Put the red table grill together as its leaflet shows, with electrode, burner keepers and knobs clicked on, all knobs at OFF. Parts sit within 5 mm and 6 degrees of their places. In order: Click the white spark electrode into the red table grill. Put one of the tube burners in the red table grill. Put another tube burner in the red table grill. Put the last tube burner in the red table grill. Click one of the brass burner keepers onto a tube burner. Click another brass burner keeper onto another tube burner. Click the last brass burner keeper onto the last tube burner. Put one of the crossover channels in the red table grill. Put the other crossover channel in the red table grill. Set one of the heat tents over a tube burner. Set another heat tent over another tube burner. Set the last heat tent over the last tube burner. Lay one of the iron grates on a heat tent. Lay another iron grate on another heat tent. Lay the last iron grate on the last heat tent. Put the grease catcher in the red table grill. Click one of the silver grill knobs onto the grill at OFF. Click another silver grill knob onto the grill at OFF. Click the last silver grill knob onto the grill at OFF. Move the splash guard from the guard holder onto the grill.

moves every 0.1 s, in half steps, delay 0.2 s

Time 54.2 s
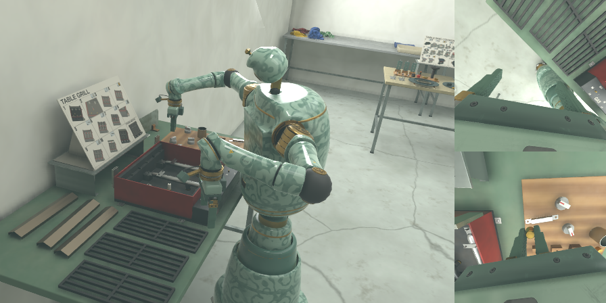C524 R451697724500600500508500600017e515632759 L501672513500600500478500598110e569627490

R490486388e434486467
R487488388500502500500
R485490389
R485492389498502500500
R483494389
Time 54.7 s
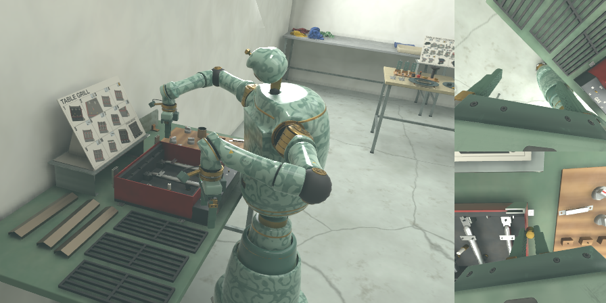C524 R448694698500600500509500600017e497629750 L501672513500600500478500598110e569627490

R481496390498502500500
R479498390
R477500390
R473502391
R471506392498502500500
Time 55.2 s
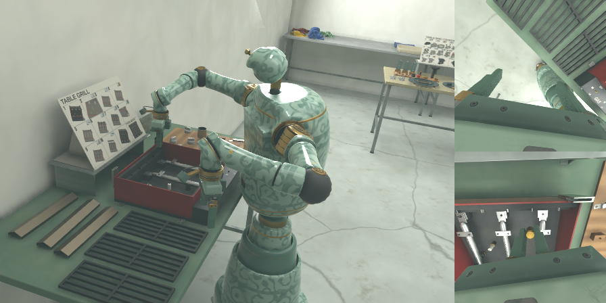C524 R442694666501600500510500599017e478627730 L501672513500600500478500598110e569627490

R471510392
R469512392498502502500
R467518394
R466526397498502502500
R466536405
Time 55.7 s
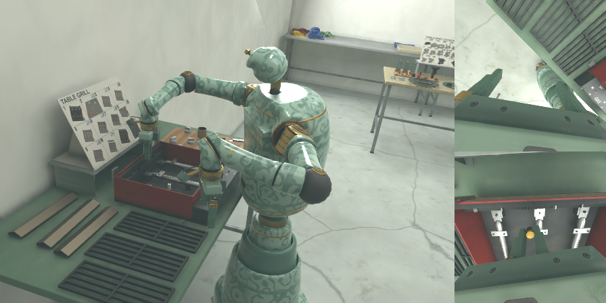C524 R433698638501600500512500599017e466629703 L501672513500600500478500598110e569627490

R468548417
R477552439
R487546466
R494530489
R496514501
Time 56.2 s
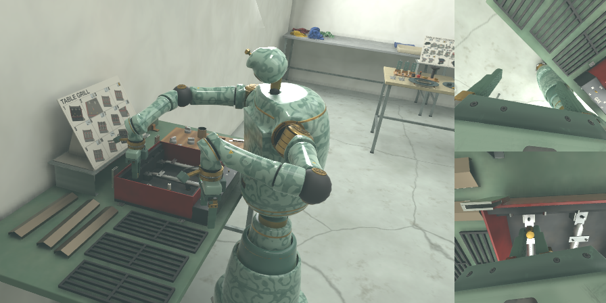C524 R427710621501600500513500599017e464637681 L501672513500600500478500598110e569627490

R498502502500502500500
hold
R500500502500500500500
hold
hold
